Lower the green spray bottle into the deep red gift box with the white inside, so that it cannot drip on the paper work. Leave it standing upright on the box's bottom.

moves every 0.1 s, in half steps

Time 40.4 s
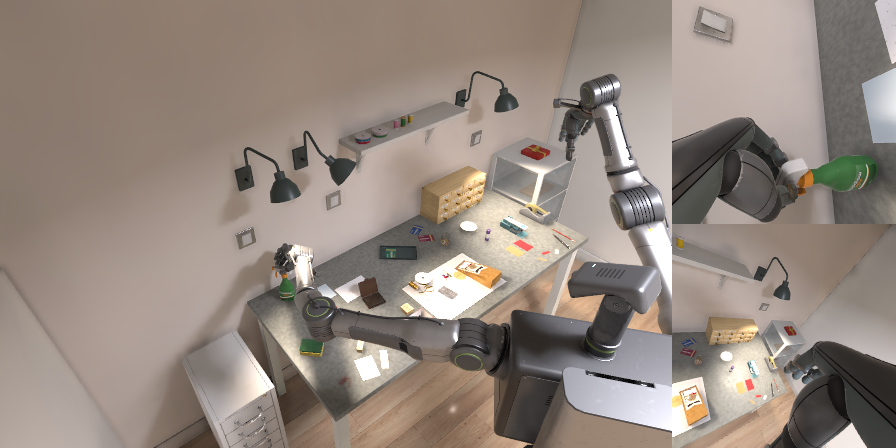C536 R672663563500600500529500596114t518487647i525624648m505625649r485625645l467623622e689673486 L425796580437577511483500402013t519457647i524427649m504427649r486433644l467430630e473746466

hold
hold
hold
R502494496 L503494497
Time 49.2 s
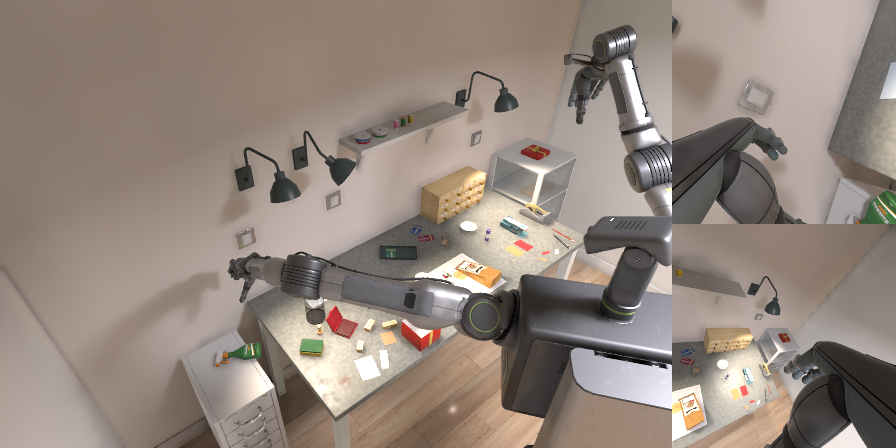C536 R672633563500600500529500596114t518487647i525624648m505625649r485625645l467623622e689643487 L395771532460592503514509401094t518501648i528389649m507388649r488452579l475454571e466685446

L477452478497506493500
L486452480492506491500
L496464485
hold
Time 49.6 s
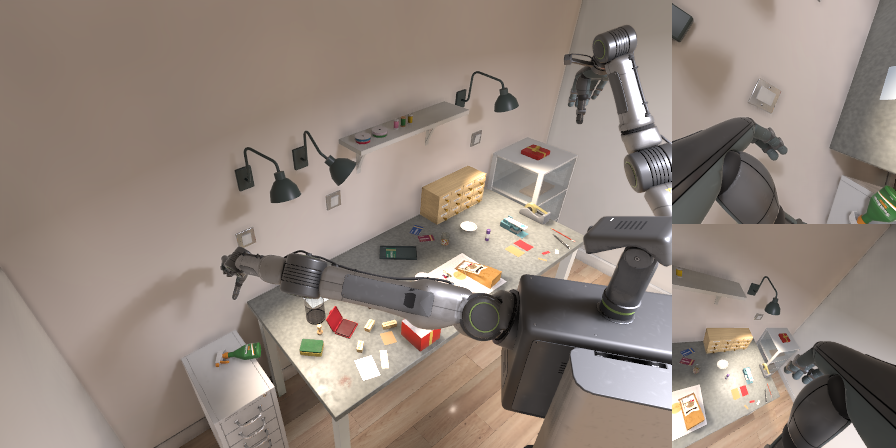C536 R672633563500600500529500596114t518487647i525624648m505625649r485625645l467623622e689643487 L391765530464593502511506401094t518501648i528389649m507388649r488452579l475454571e467684447

L505488491
hold
hold
L507494492500502500500
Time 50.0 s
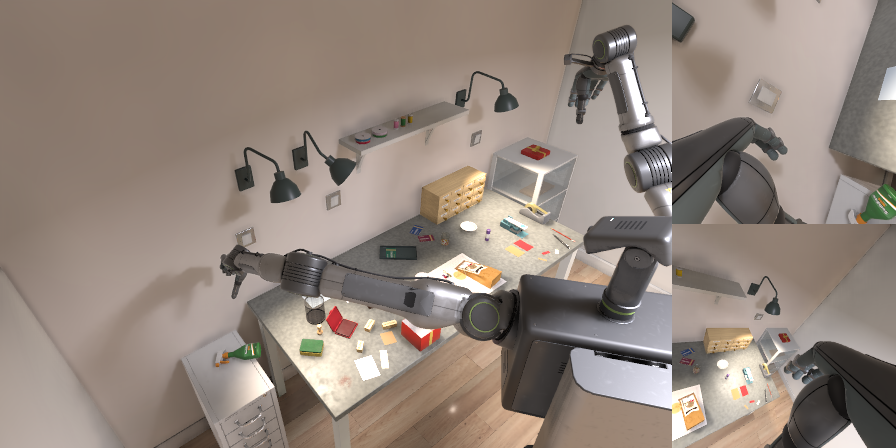C536 R672633563500600500529500596114t518487647i525624648m505625649r485625645l467623622e689643487 L391764529464593501511505401094t518501648i528389649m507388649r488452579l475454571e467684447

hold
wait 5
L507494492
hold
hold
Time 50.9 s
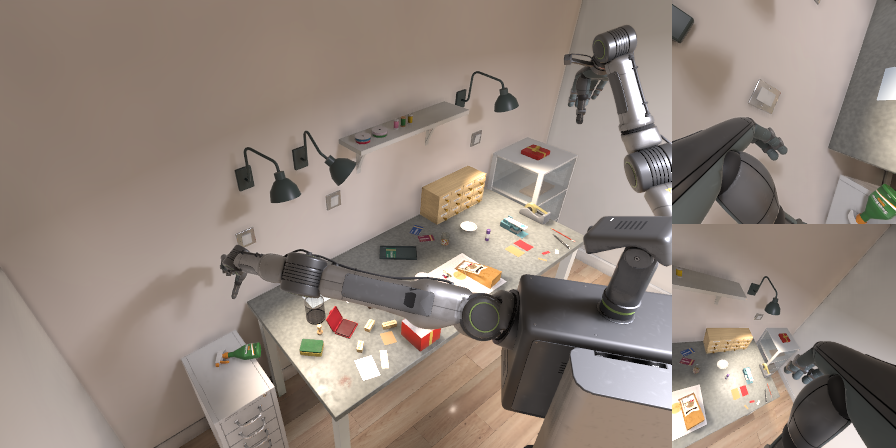C536 R672633563500600500529500596114t518487647i525624648m505625649r485625645l467623622e689643487 L391765529465593501510505401094t518501648i528389649m507388649r488452579l475454571e467684447

L507494492
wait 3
R503502495 L507496492
R503508495e493506498 L507502492e499512498
R502516496e493514498 L507512492e499520498
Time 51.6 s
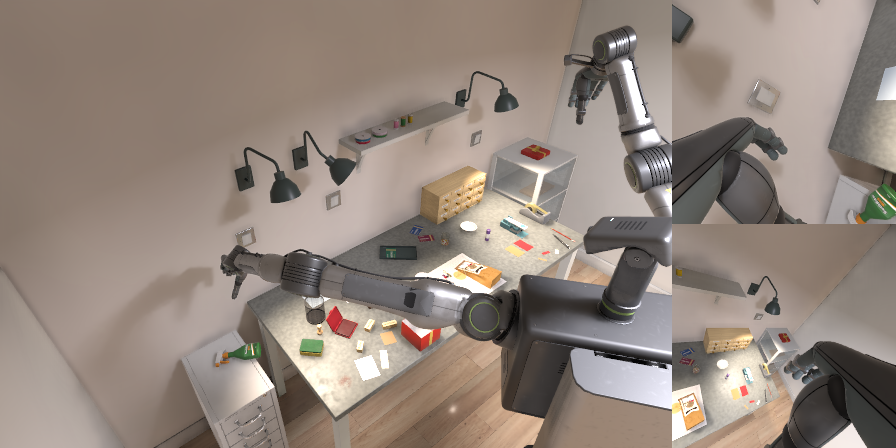C536 R672634563500600500529500596114t518487647i525624648m505625649r485625645l467623622e689643487 L392765529465593501510505401094t518501648i528389649m507388649r488452579l475454571e467684447

R502526496e492522496 L507522492e500532500
R502536496e492532496 L505532493e500542500
R501546494e493544498 L505542493e499554498
R501556494e496556501 L505552493e497564497
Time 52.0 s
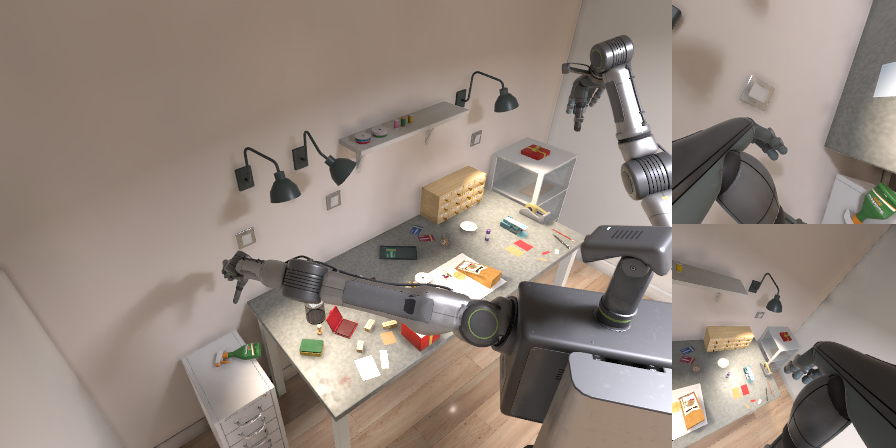C536 R672640563500600500529500596114t518487647i525624648m505625649r485625645l467623622e689649487 L392771529464593501510505401094t518501648i528389649m507388649r488452579l475454571e467689447

R502566496e498568507 L505560493e495574494
R503566495e498568507 L505560493e495574494
R503560495e497560503 L505556493e497570497
R502554493e493552498 L505550493e499564498
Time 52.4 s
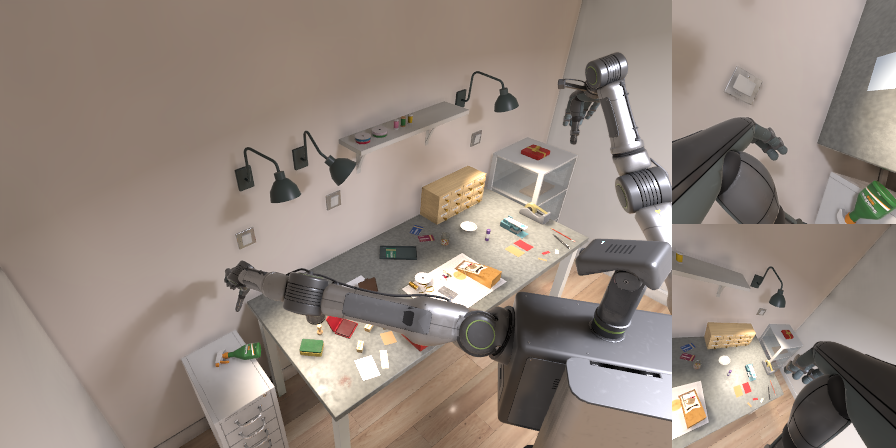C536 R672651563500600500529500596114t518487647i525624648m505625649r485625645l467623622e690660488 L392782529464593501510505401094t518501648i528389649m507388649r488452579l475454571e466700446

R502552493e492550496 L505550493e499562498
R503554495e493552498 L505550493e499562498
R502554496e492550496 L505548493e499560498
R503556497e493552498 L505550493e499562498
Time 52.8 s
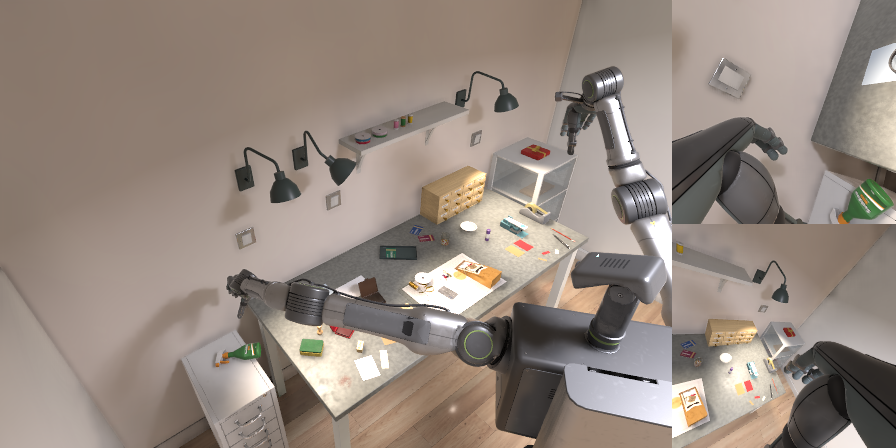C536 R672659563500600500529500596114t518487647i525624648m505625649r485625645l467623622e690669488 L392791529464593501510505401094t518501648i528389649m507388649r488452579l475454571e466709446

R502554496e492550496 L505548493e500560500
R502556496e493554498 L505552493e499564498
R501554494e493552498 L505550493e499562498
R502552496e493552498 L505550493e499560498
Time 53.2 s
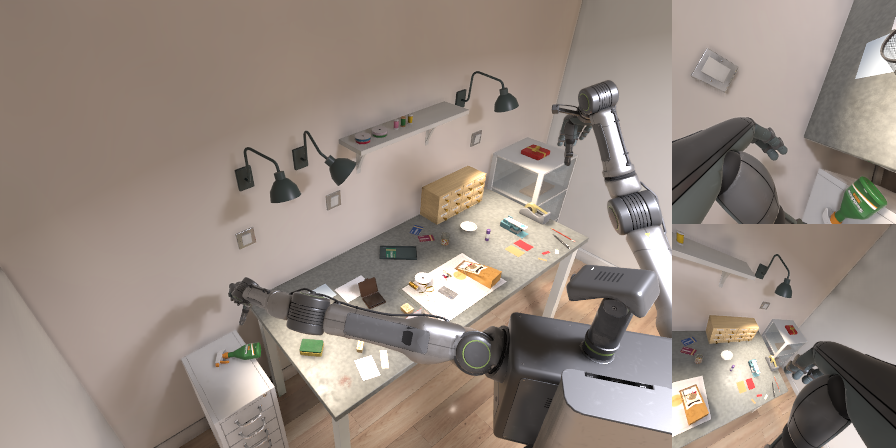C536 R672669563500600500529500596114t518487647i525624648m505625649r485625645l467623622e690678488 L392800529464593501510505401094t518501648i528389649m507388649r488452579l475454571e466718446

R502552496e493550498 L505548493e499560498
R502552496e493550498 L505548493e499558498
R503552495e493550498 L505546493e500558500
R502554496e493552498 L505550493e499562498
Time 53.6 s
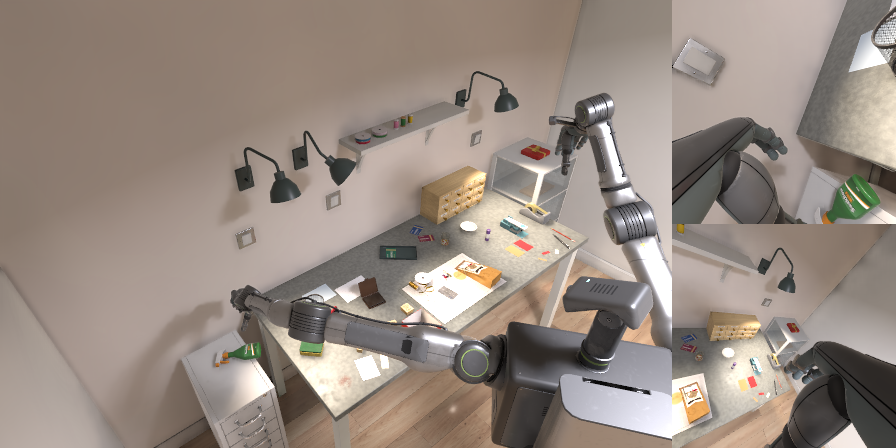C536 R672677563500600500529500596114t518487647i525624648m505625649r485625645l467623622e690686488 L392808529465593501510505401094t518501648i528389649m507388649r488452579l475454571e466726446

R502552496e493552498 L503550495e499562498
R502552496e493550498 L503548495e499560498
R501554494e494552499 L503550495e499560498
R501554494e494554499 L505550493e499562498
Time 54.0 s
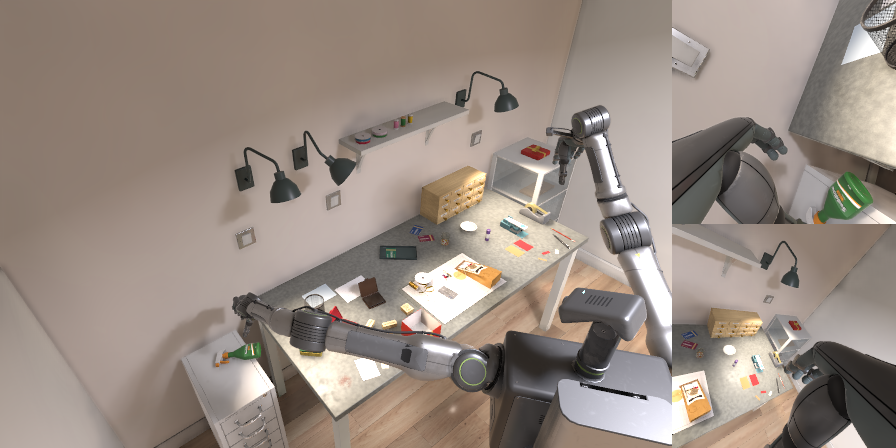C536 R672686563500600500529500596114t518487647i525624648m505625649r485625645l467623622e690695488 L392817529464593501510505401094t518501648i528389649m507388649r488452579l475454571e466735446

R502552496e493552498 L505548493e499560498
R502550496e493546495 L505546493e500556500
R502552496e493548495 L503548495e500558500
R503556495e494556499 L503552495e499564498
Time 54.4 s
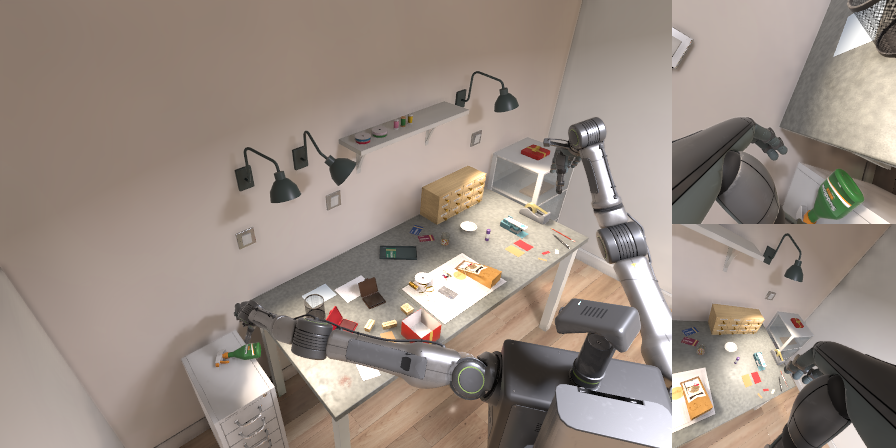C536 R672693563500600500529500596114t518487647i525624648m505625649r485625645l467623622e689703488 L392825529464593501510505401094t518501648i528389649m507388649r488452579l475454571e466744446

R502554496e494554499 L503550495e499562498
R502552496e494552499 L503548495e499558498
R502550496e493550498 L505546493e500556500
R502550496e493550498 L505548493e500556500
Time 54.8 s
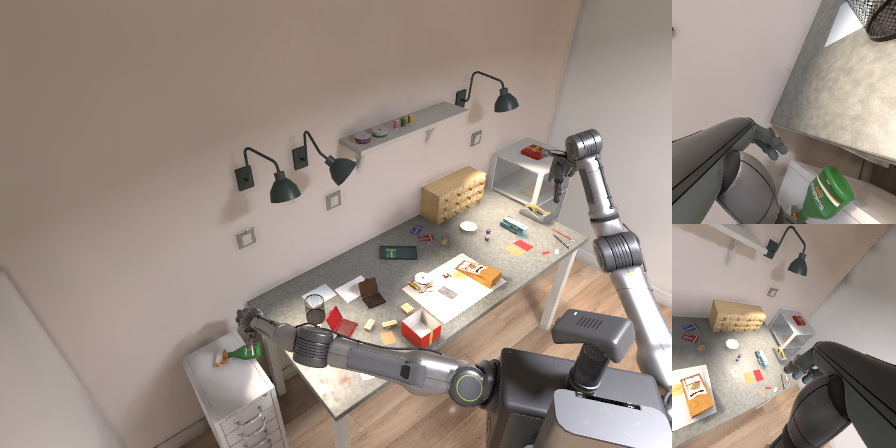C536 R672703563500600500529500596114t518487647i525624648m505625649r485625645l467623622e690712488 L392834529464593501510505401094t518501648i528389649m507388649r488452579l475454571e466753446

R502550496e493548495 L505546493e500556500
R502546496e491542492 L503542495e501550502
R502538496e490532488 L503534495e504542505
R502528496e490522490 L503524495e503532503
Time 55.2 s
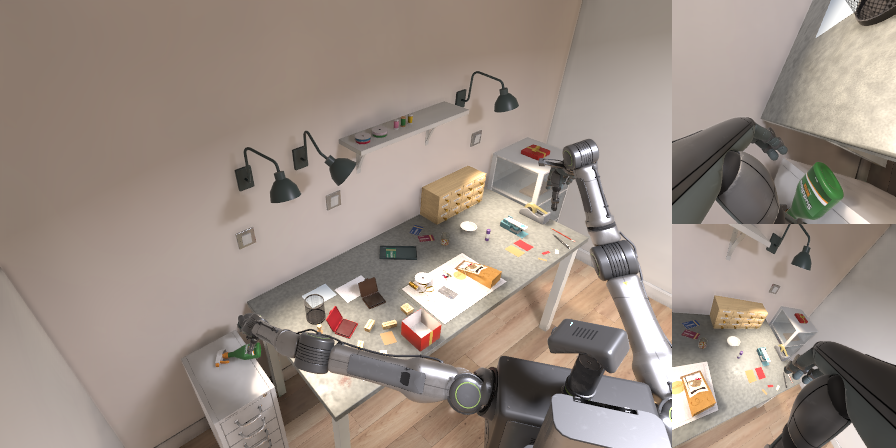C536 R672710563500600500529500596114t518487647i525624648m505625649r485625645l467623622e689720487 L392842529464593501510505401094t518501648i528389649m507388649r488452579l475454571e467760447

R502516496e491514492 L503512495
R502508496
hold
hold
hold
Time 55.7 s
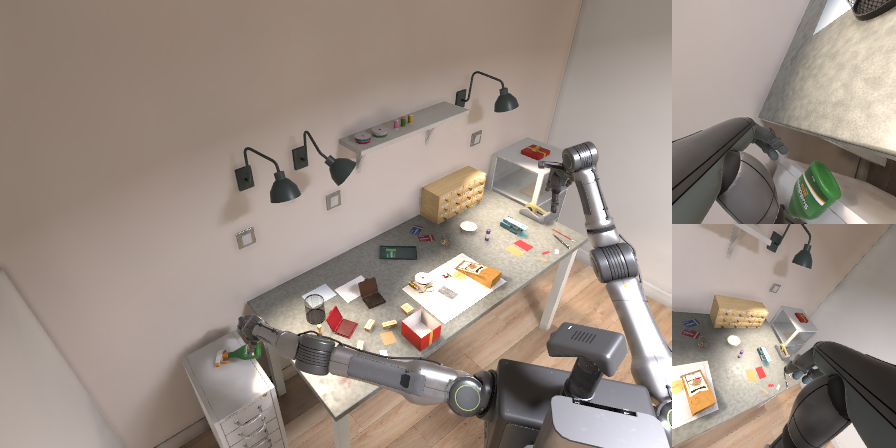C536 R672712563500600500529500596114t518487647i525624648m505625649r485625645l467623622e689721486 L392843529464593501510505401094t518501648i528389649m507388649r488452579l475454571e467763447

L499512493t500496500i500503500m500503500
L492530493t500495500i500504500m500505500
L485548494i500504500m500505500
L481560495t500492501i500503500m500504500r500500499l500500499
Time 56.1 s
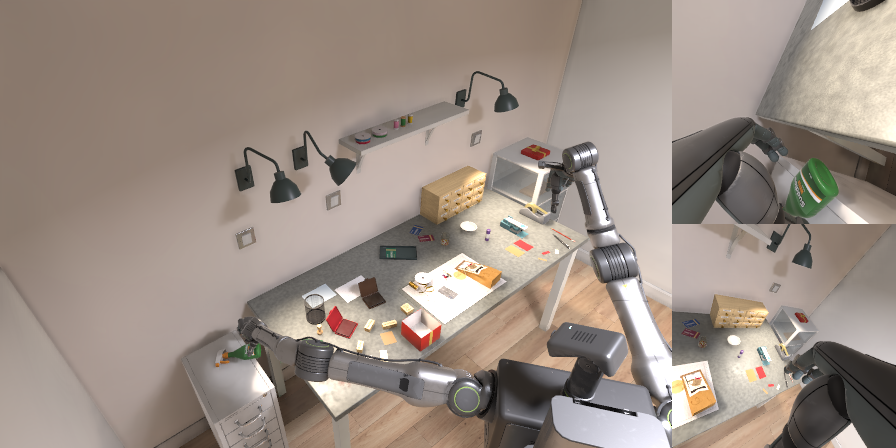C536 R672712563500600500529500596114t518487647i525624648m505625649r485625645l467623622e689721486 L390847529465593501510505401086t518496648i528392649m507392649r488452579l475454571e466770445

L477566498t500499500i501500500m500501500l501500500
L476570499i501500500l501500500
L479566499
L483554498
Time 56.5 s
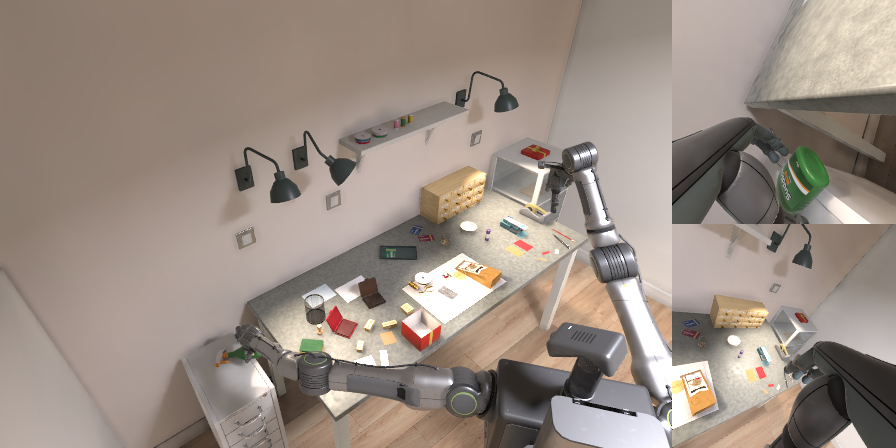C536 R672712563500600500529500596114t518487647i525624648m505625649r485625645l467623622e689721486 L386858529465594501510505401084t518495648i529393649m507393649r488452578l475453571e466787448

L490538498
hold
hold
hold
